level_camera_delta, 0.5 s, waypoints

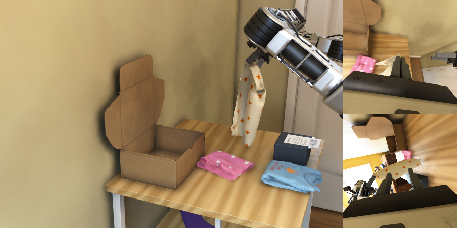R 333 369 1610, -52 49 -70, 21 87 45, 44. L 273 303 1397, -47 69 55, 63 -17 76, 2. Base. Camera 652, 0 34 94, 100 0 0

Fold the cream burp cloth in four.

R500500500500500500500 L500500500500500500499 B500500500
